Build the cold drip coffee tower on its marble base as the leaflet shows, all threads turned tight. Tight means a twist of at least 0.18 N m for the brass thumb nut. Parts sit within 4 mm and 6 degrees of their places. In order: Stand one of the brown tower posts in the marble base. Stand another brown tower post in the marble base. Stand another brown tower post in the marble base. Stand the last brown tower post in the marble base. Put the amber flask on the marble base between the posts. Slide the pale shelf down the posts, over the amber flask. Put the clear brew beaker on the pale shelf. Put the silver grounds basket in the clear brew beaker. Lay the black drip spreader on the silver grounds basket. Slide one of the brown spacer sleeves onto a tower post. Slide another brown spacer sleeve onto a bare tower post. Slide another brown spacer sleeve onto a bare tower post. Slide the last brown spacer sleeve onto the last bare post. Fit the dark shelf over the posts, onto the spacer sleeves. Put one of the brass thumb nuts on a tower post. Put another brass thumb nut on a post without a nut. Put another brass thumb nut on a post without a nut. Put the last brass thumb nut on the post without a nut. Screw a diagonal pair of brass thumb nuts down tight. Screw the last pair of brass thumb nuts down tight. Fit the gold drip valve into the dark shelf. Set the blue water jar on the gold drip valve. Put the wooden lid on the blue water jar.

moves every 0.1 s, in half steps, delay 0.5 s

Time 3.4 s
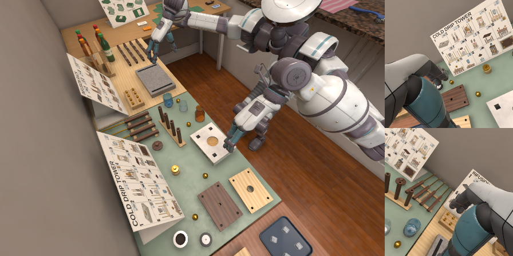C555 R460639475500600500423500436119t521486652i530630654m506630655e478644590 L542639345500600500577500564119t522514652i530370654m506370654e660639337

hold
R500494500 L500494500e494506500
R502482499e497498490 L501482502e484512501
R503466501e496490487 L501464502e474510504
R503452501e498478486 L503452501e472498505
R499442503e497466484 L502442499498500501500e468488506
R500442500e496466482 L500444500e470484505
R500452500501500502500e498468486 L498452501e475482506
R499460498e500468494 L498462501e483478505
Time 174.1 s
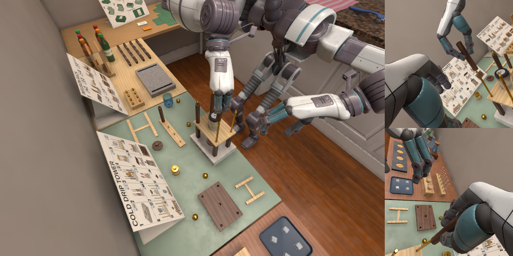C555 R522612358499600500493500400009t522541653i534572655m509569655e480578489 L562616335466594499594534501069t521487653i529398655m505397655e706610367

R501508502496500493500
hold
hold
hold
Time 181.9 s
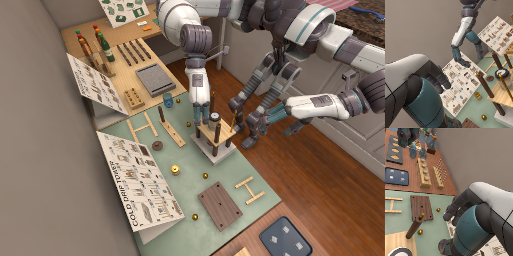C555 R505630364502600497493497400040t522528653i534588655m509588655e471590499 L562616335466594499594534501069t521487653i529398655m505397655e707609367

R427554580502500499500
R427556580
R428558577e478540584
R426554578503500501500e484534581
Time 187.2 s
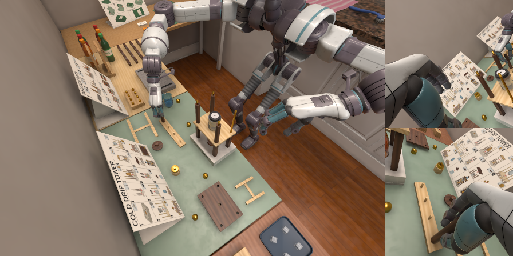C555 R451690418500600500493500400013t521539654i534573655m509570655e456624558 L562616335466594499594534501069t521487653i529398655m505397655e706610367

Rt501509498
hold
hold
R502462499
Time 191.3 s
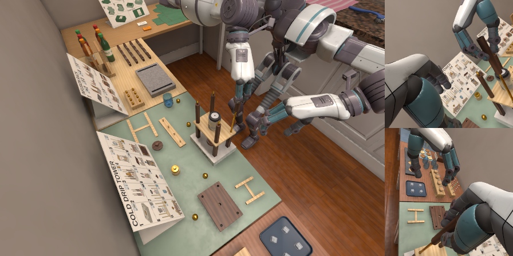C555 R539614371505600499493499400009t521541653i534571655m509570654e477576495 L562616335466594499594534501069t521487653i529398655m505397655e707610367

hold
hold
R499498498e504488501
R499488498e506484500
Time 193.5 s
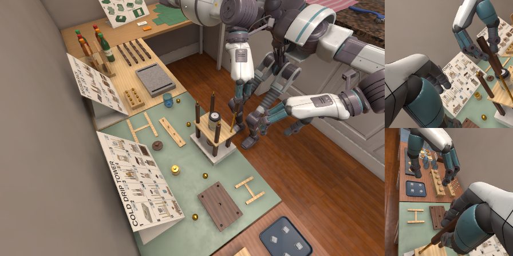C555 R540613371504600499493499400009t521541653i534571655m509570654e477575495 L562616335466594499594534501069t521487653i529398655m505397655e707610367

R502514499
hold
hold
hold
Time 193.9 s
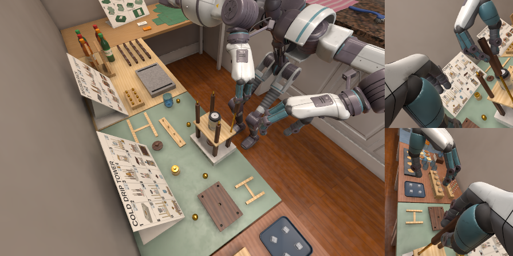C555 R540615371502600496494497400009t521541653i534571655m509570654e477576495 L562616335466594499594534501069t521487653i529398655m505397655e707610367

R498536501
R499570498e491526499
R499596498
R499590498
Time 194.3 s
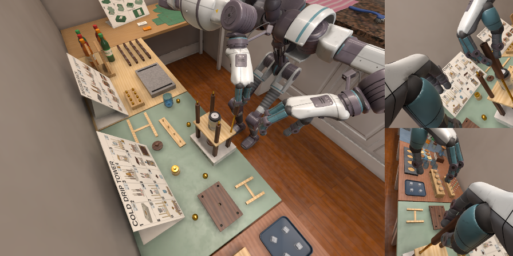C555 R540618371502600497493497400009t521541653i534571655m509570654e476578495 L562616335466594499594534501069t521487653i529398655m505397655e707610367

R501592502
R499588503e491540497
R501578502
R500558500
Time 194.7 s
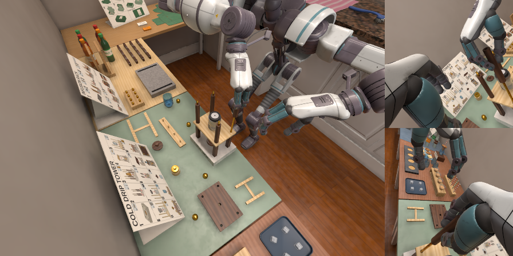C555 R540625371502600497494497400009t521541653i534571655m509570654e475581495 L562616335466594499594534501069t521487653i529398655m505397655e707610367

R500534500
hold
hold
hold
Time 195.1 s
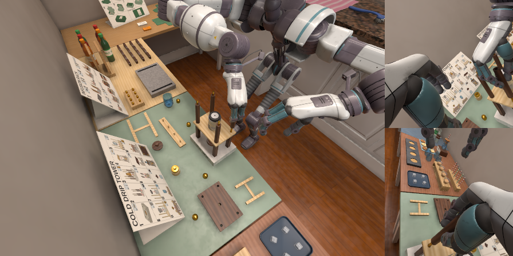C555 R540643371502600497494497400008t521541653i534571655m509570654e473589494 L562616335466594499594534501069t521487653i529398655m505397655e706610367

hold
Rt500506499i499496499m500498500
Rt500499500i500499500m500499500
Ri500501500m500501500
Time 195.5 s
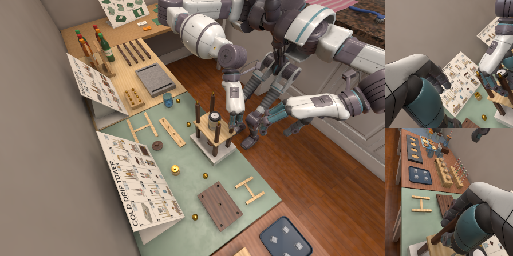C555 R540651371502600496493497400008t521542653i534571655m509570654e472593494 L562616335466594499594534501069t521487653i529398655m505397655e706610367

hold
Rt500500499i500501500m500502500
Rt500499500i500501500m500502500
Rt500495500i500505500m500506500
Rt500491500i500513499m500512499
Rt500489500i499513499m500513500
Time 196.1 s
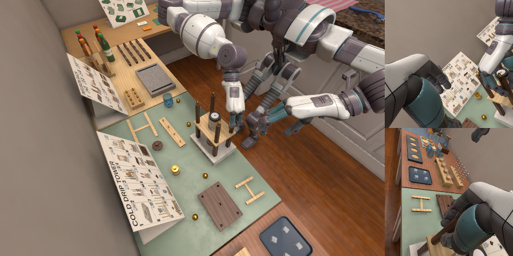C555 R540651371502600496493497400011t521539653i534572655m509570654e472593494 L562616335466594499594534501069t521487653i529398655m505397655e706610367

Rt500493500
Rt500498500i500503500
hold
R500480500
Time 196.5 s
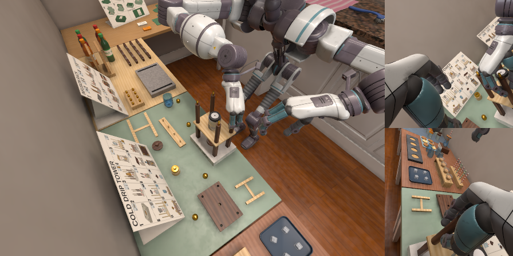C555 R540651371502600497493497400015t521538653i534574655m509573654e472594494 L562616335466594499594534501069t521487653i529398655m505397655e706610367

R500444500i500499500
R499414498e510450505
R502402499
R487416506t500496500i500504500m500505500
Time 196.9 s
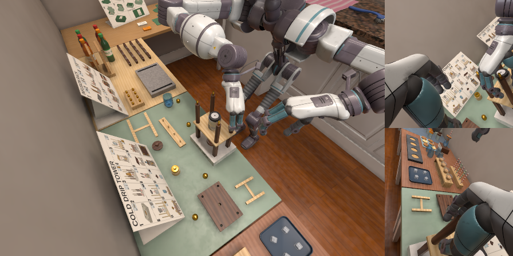C555 R540651371502600497493497400037t521529653i534587654m509586654e472594494 L562616335466594499594534501069t521487653i529398655m505397655e706610367

R463438516500500494500t500493500i500508500m500508500
R427464527501500489500t500490500i500511500m500511500
R400484536501498483500t500492500e458534572
R387498542500498481500i500505500e454546582
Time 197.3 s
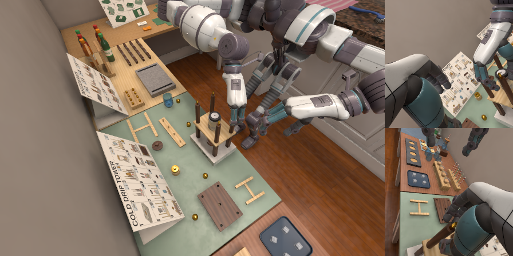C555 R540639371502600496493497400036t521529653i534586654m509586654e473589494 L562616335466594499594534501069t521487653i529398655m505397655e706610367

R385502542500498481500e459546582
R390502543500500481500
R389502541500500481500
R389506541500498481500
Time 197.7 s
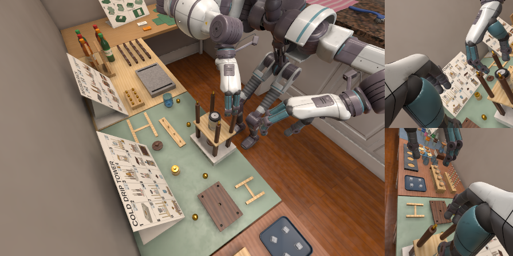C555 R531628374506600497494497400053t521522653i534595654m509595654e471585500 L562616335466594499594534501069t521487653i529398655m505397655e707610367

R389512541501498483500e481544559
R396524541500500485500
R405534538500500487500
R413554536501500489500
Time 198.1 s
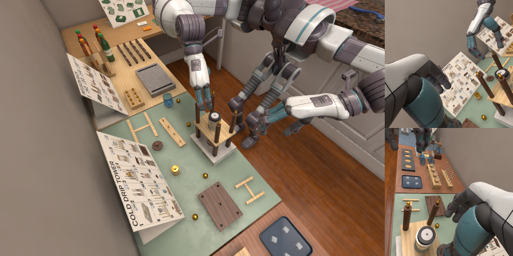C555 R509628383520598497494498400059t521518653i534598654m509598654e463594516 L562616335466594499594534501069t521487653i529398655m505397655e707610367

R418564532500498494500
R420576534501500496500e494548533
R424582532501500496500e496544533
R427586534501500496500e497546530
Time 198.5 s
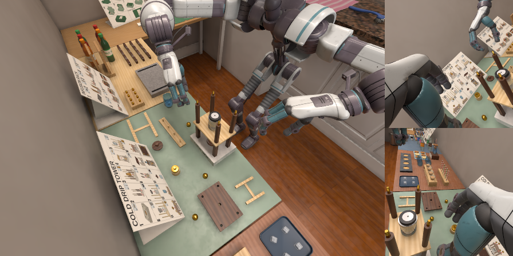C555 R488631391531595496495498400059t521518653i534598654m509598654e458604528 L562616335466594499594534501069t521487653i529398655m505397655e707609367

R428586531501500496500e500550525
R426586532e501550523
R424586532501500497500e502544520
R426586532501500496500
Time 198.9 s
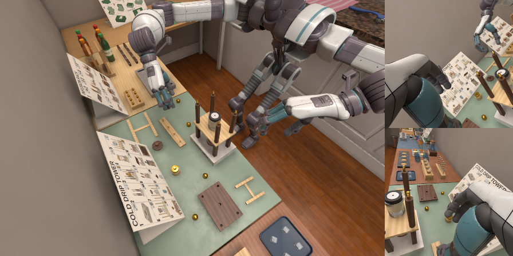C555 R471644397536593497495498400059t521518653i534598654m509598654e456615536 L562616335466594499594534501069t521487653i529398655m505397655e707609367

R428586531
R443570526499500498500
R471538513
hold
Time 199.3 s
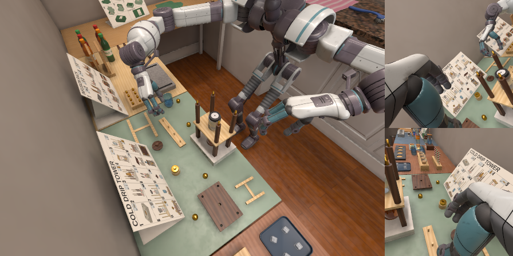C555 R456661404538592497495499400059t521518653i534598654m509598654e456625541 L562616335466594499594534501069t521487653i529398655m505397655e707610367

R502496499
hold
hold
hold
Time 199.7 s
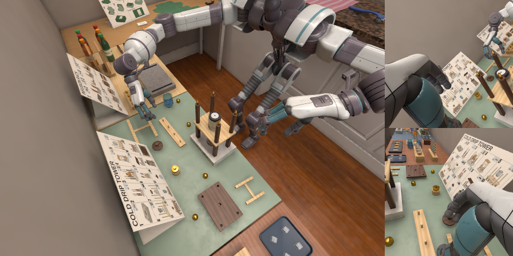C555 R444676409541591497496498400059t521518653i534598654m509598654e457634544 L562616335466594499594534501069t521487653i529398655m505397655e706610367

B501500503
B503502512
B507504526
B511507541
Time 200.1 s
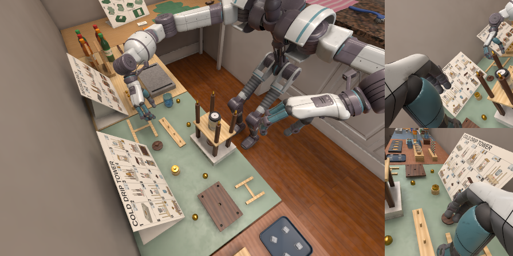C555 R444676409540592497496499400059t521518653i534598654m509598654e457635544 L562616335466594499594534501069t521487653i529398655m505397655e706610367

B515509554
B518510564
B520511572
B521513578
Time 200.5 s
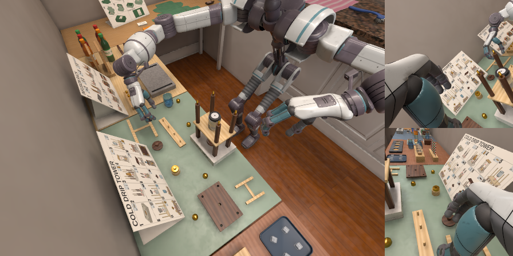C555 R445676406540591497497498400059t521518653i534598654m509598654e457635542 L565616334466594498594534503069t521487653i529397655m505397655e708610367

B521514581
B521513581
B521513578
B520512573
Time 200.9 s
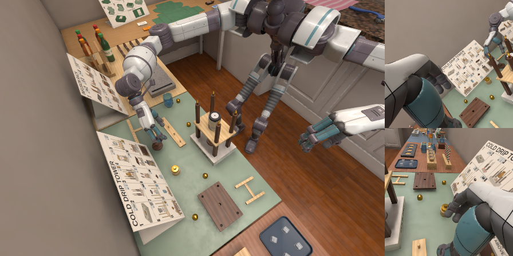C555 R462676372540591504513499401059t521518653i534598654m509598654e453635513 L592616320467594493592534518069t521487653i529397655m505397655e726610374

B518510565
B514508555
B511507542
B508505528
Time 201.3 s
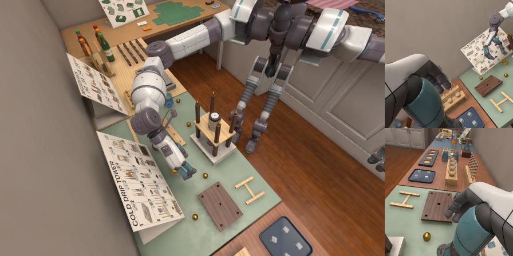C555 R496676331538591513535499406059t521518653i534598654m509598654e455635466 L634616308469594486586534538069t521487653i529398655m505397655e752610391

B504502514
hold
hold
hold
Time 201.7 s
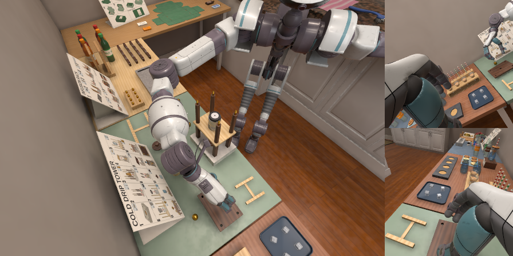C555 R527677304535591520551499414059t521518653i534598654m509598654e465634428 L667616306472594481578534552069t521487653i529398655m505397655e770610410

hold
hold
hold
hold
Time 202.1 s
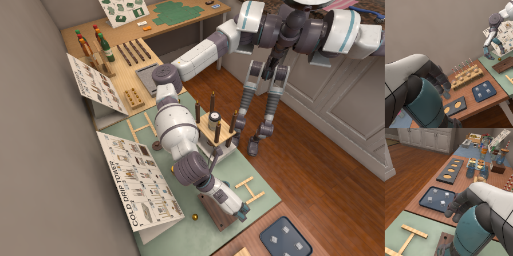C555 R535676299534592521554499416059t521518653i534598654m509598654e469634417 L675616307472594480576534555069t521487653i529398655m505397655e775610416

hold
Lm500501499
Lt501504501i499494501m500511495
Lt500514501i496485501m501528482
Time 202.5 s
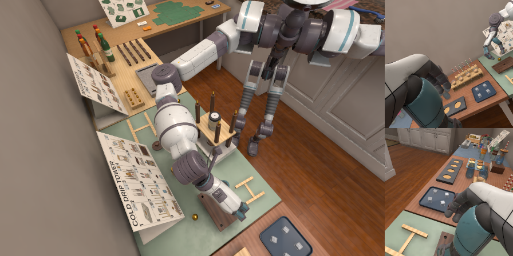C555 R535676300535592521554499416059t521518653i534598654m509598654e469634418 L675616307473594480576534555069t521487653i529398655m505397655e775610415

Lt501519501i494477499m502544456
Lt500519499i493480497m503534449
Lt501514497i496489497m502518464
Lt500508498
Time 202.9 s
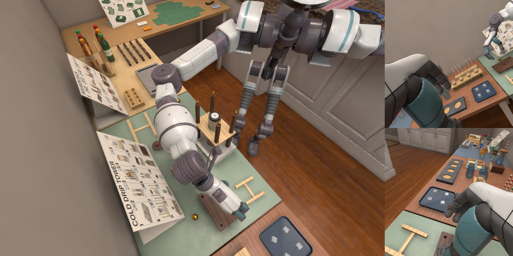C555 R535676300535592520554499416059t521518653i534598654m509598654e469634418 L674616307473594480576534555069t521487653i529397655m505398654e775610415

Lm500501492
hold
Rt500499500
Rt500494502i498507502m499491497
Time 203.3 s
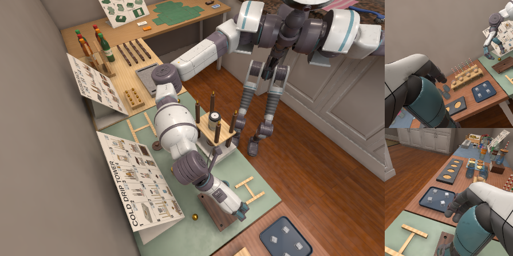C555 R535676300535592521554499416059t521518653i534598654m509598654e469634418 L674616307473594480576534555079t521508654i523373654m508444605e775610415

Rt500483502i494515502m498469479
Rt501474500i491524500m498459455
Rt501477498i492520498m500469448
Rt500484497i493515496m501487462
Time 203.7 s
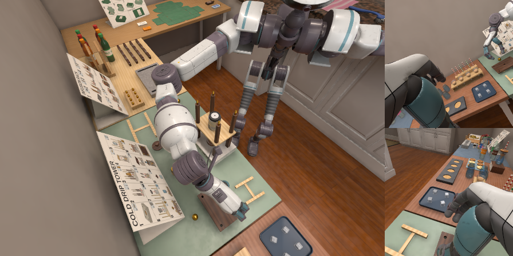C555 R535676300535592521554499416059t521518653i534598654m509598654e469634418 L674616307473594480576534555086t521514652i522371653m508445593e775610415

Rt500493498m501497486
Rm501500494
hold
hold
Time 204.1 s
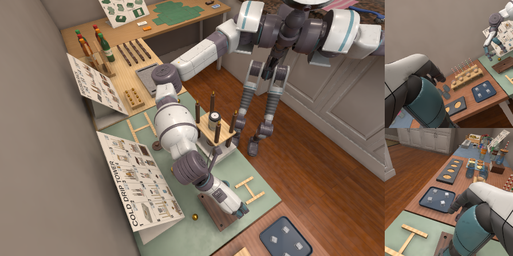C555 R535676300535592521554499416072t521497654i527620656m507560621e469634418 L674616307473594480576534555086t521514652i522371653m508445593e775610415

Rm500500499
hold
Rt500505501i500499500 Lt500495501
R474516491t500509501i500495501 L471516501502492499500t500491501i500504501
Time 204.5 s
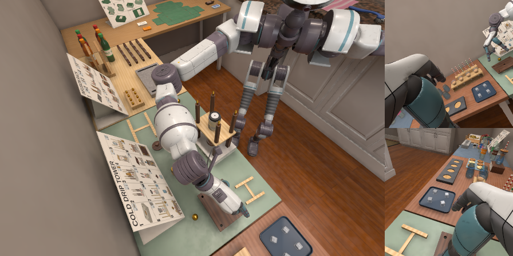C555 R535676300535592520554499416083t521487652i522627654m509554595e469634418 L674616307473594480576534555086t521514652i522371653m508445593e775610415

R440538481t500511501i500493501 L430540503506478498500t500489501i500507502
R411558471t500511500i500494499 L399558505508470499500t500489500i500509501
R404562469t500510500i500495498 L388562504508468499500t500489500i500510500
R404562469t500511500e522520478 L390562503506466500500t500489500i500510500
R409556470500502500500t500511500i500495499e525512473 L392560505506466498500t500489500i500510500
R435542481t500511500i500493500 L395558506506466498500t500489500i500510500
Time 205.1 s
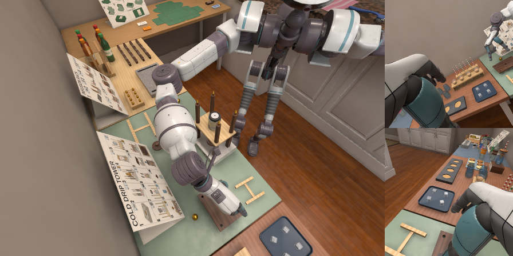C555 R532678299534592520554499416073t522493653i522619656m509555593e469635417 L671618307473594480574533558077t522507653i522373654m508445593e774610415

R468520491t500510500i500490500 L392558505506466498500t500494500i500511500e425564396
Rt500504500i500494500 L392558505506466500500t500496500i500506500
Rt500503500i500495500 L392558505506468498500t500497500i500506500
Rt500499500i500499500 L392562505508468498500t500497500i500505500
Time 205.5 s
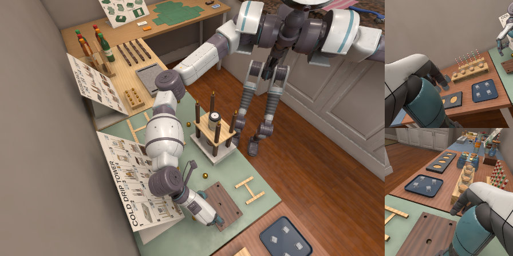C555 R513690293535591521554498416056t522506653i522612654m509555593e472640415 L650630307479596481559529575057t522494653i522386654m508445593e769619402

Rt500503500i500495500m500500498 L390562503508466498500i500504500
Rt500501500i500498500m500500499 L390562503508466498500t500501500i499500500e366556408
Ri500498500 L390560505507466496500t500499500i500501500e365550417
Rt500506500i500494500m500500499 L393560507507466496500t500492500i500508500m500500498e358544428
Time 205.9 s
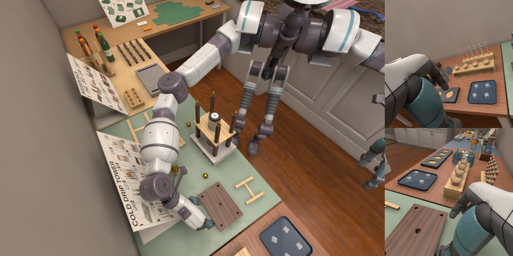C555 R507694291536591521553498415042t522516653i522603654m509555593e475641412 L630642308483597481541524588044t522486653i522397654m508445593e755631382

Rt499500500i500499500m500500501 L392560505508466498500t500498500i500501500m500501500e355544439
Rt500499500 L392560505508466498500e354542450
L392562503508468498500m500500501e353540460
L392562505505468496500e352536471
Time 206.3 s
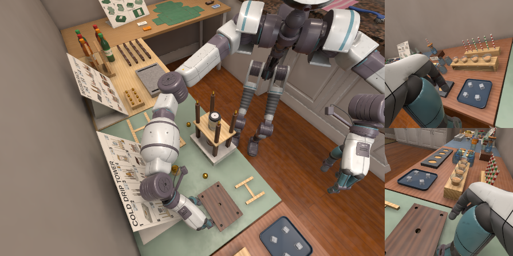C555 R507694291535591521553499415039t522518653i522599655m509555592e475641412 L608654309488598484520518596040t522484653i521401654m508445593e731644362

R500500500 L392562505505466496500e353534479
L392560505508466498500e355528487
L392562505508468498500e367496485
L392560503508468498500e379458482
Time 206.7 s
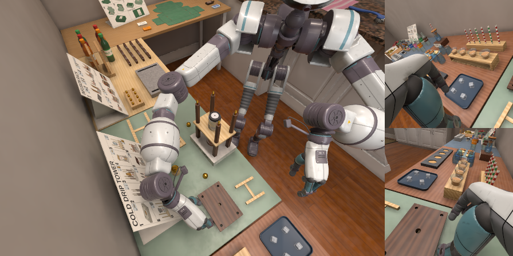C555 R507694291535591520553498415037t521519653i522598655m509554593e475641412 L588666310492599488498512599036t522481653i521403654m508446593e704653350

L394560504506468498500e379442484
L394558504506468498500e376452493
L397560505508468499500e374470506
L423542503506476500500e407486511
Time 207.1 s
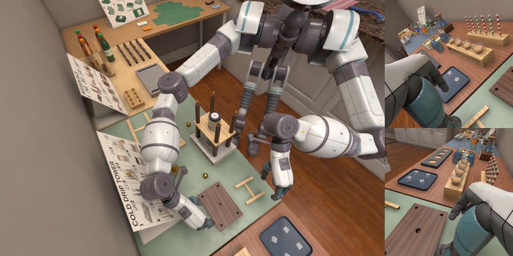C555 R507694291535591521553499415038t522518653i522598654m509554593e475641412 L566679310496600492475507597037t522482653i521402654m508446593e675660345

L465518501
L496502499
hold
hold
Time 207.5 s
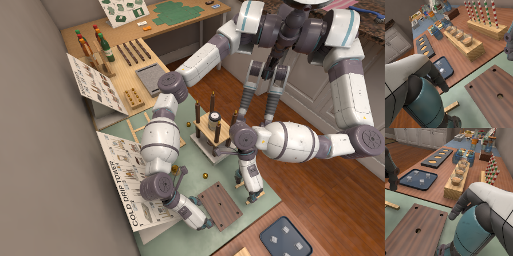C555 R507694291535591521553498415038t522518653i522598654m509554593e475641412 L545691311499600496454503589037t522482653i521402654m508446593e650652342

hold
hold
R498502501 L497500499
R498500501 L497500497
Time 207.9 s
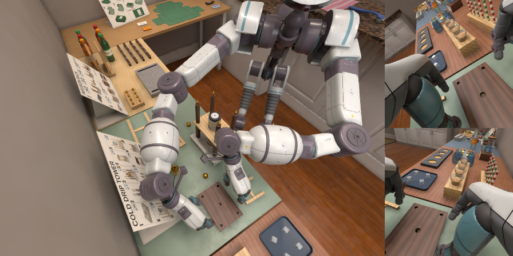C555 R507694291535591520553498415038t522518653i522598654m509554593e475641412 L538695311500600498447501585037t522482653i521402654m508446593e638650343

hold
hold
hold
R506532498500498500500 L504532501500498500500e505490496
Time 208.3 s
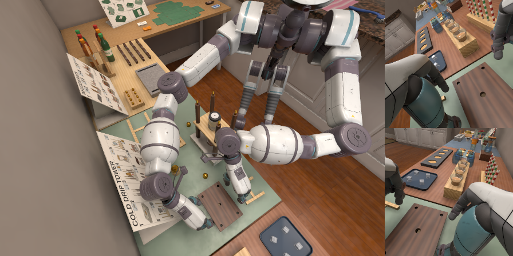C555 R507694291535591520553498415038t522518653i522598654m509554593e475641412 L538695311499600498448501585037t522482653i521402654m508446593e638650343

R509562495 L509562501e510482493
R510578497 L508574499e508480493
R503560497501500502500 L504560499e503482495
R504534501 L499534498e496480495
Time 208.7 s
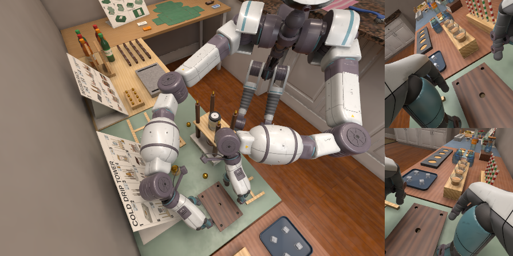C555 R506694291535591520553498415038t522518653i522598654m509554593e475641412 L538695311499600498448501585037t522482653i521402654m508446593e638650344

R506512505 L497512497e494480495
R509500508 L492500496e491486499
R509498508 L490498495
Lt500501500
